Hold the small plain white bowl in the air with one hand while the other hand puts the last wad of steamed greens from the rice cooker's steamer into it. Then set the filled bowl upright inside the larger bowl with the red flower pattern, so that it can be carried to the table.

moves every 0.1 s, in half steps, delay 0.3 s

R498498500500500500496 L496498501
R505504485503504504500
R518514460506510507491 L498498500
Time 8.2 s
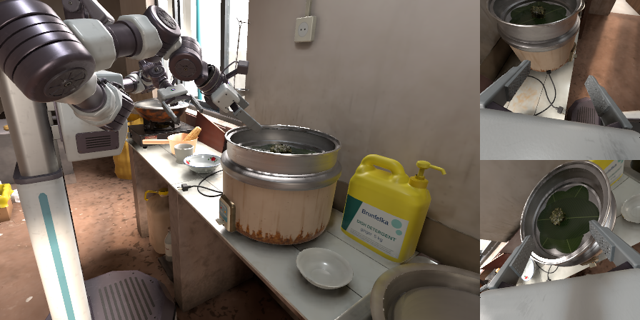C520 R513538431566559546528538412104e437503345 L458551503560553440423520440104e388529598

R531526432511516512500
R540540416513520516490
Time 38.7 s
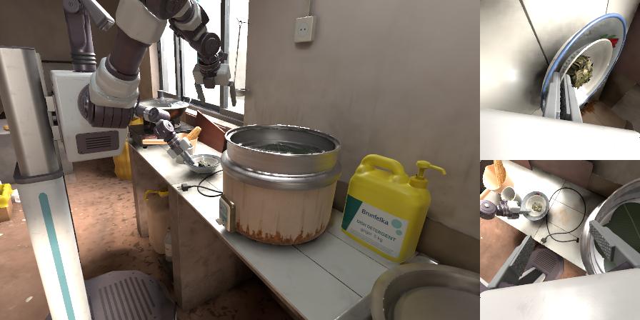C520 R487537490515580558597499476104e465470386 L454628562562579501579438501004e359561598

L504498497500500500507
hold
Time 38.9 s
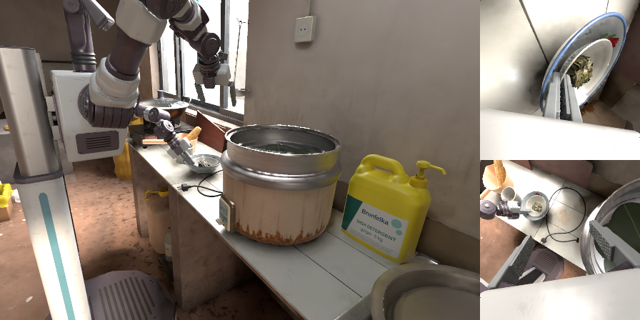C520 R487537490515580558597499476104e465470386 L454628562562579500579438501004e359561598

L498496498
L485480499
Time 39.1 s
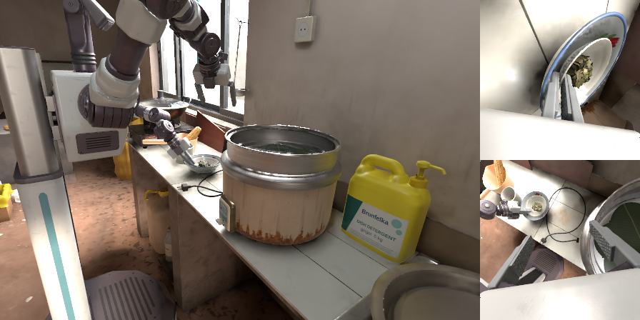C520 R487537490515580558597500476104e465470386 L454628562562579500579438501009e359561598

L473460499
L465440499
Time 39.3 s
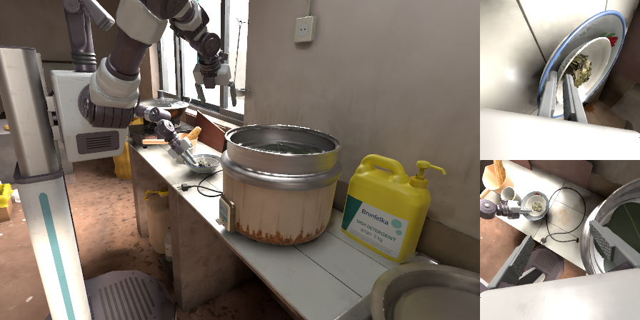C520 R487537490515580558597500476104e465470386 L455627562562579500579438501013e360561598

L467428499500500500527
L475412499e497436517
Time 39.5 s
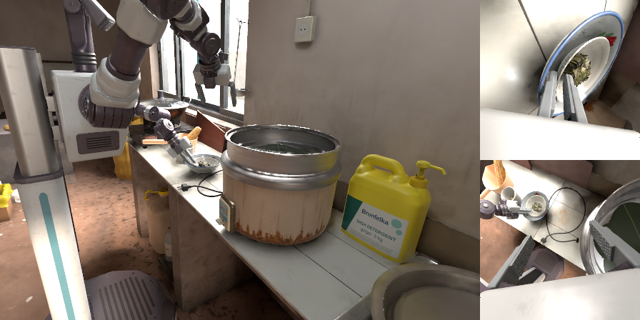C520 R487537490515580558597500476104e465470386 L453625562561579500579439501013e360561598

L483400497500500500540
L491400498500500500540
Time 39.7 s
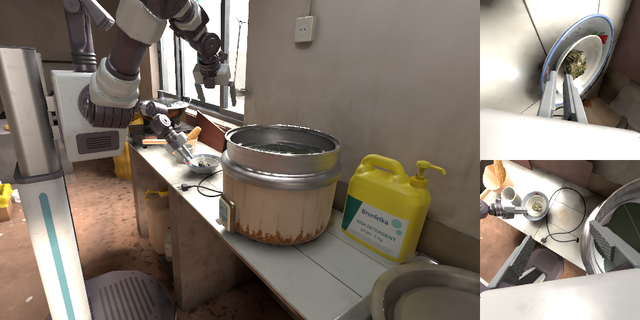C520 R487537490515580558597500476104e465470386 L451621562562579500579438501013e357557599

L500412498500500502540
L504446499500500502540
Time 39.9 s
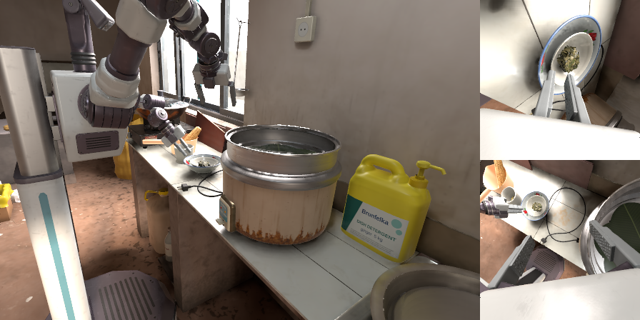C520 R487537490515580558597499476104e465470386 L448611562562579500579438501022e357551601

L504476499500500500536
L500496498500500500500
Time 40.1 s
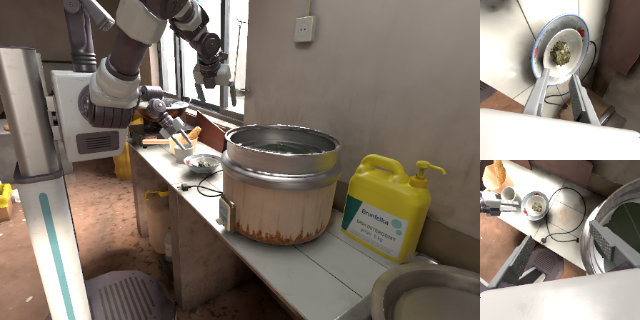C520 R487537490515580558597500476104e465470386 L447601562562578500578438501040e358544602

hold
hold
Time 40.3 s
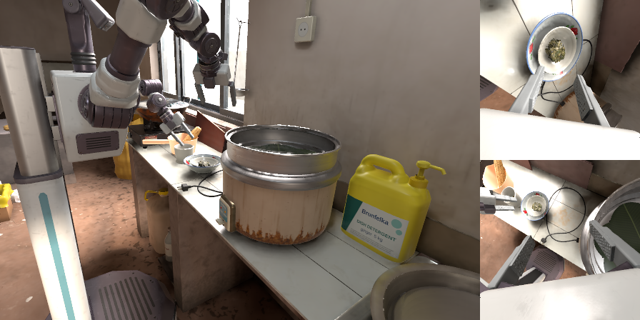C520 R487537489515580558597500476104e465470386 L447596562561579501579439501058e360540602

hold
hold
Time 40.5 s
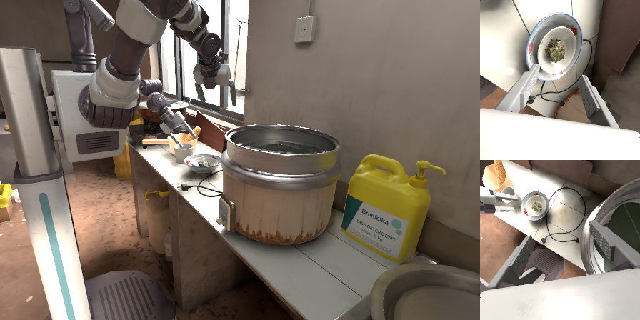C520 R487537490515580558597500476104e465470386 L447596562561579501579439501076e360540602

hold
hold
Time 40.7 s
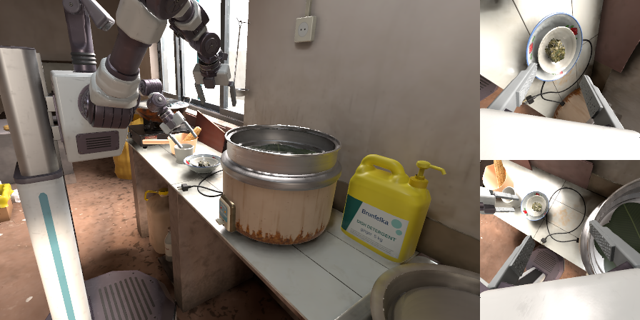C520 R487537490515580558597499476104e465470386 L447596562561579501579439501080e360540602

hold
hold
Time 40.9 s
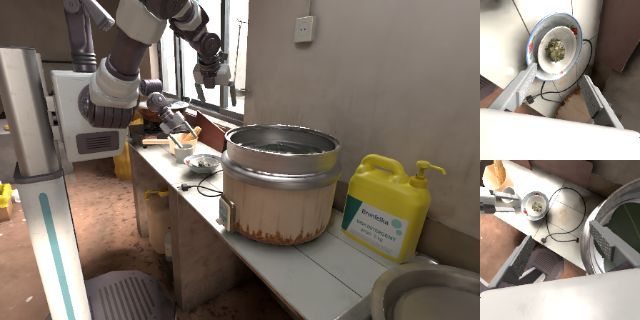C520 R487537490515580558597500476104e465470386 L447596562561579501579439501080e360540602

hold
hold
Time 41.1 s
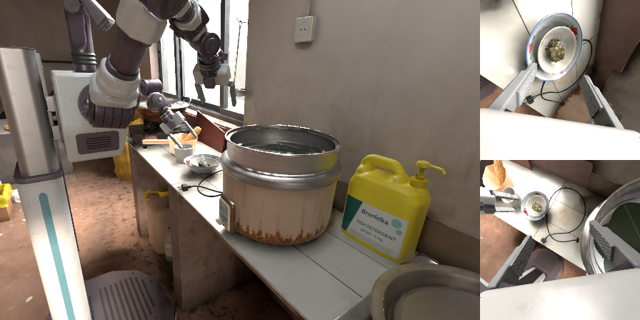C520 R487537490515580558597500476104e465470386 L447596562561579501579439501080e360540602

hold
hold
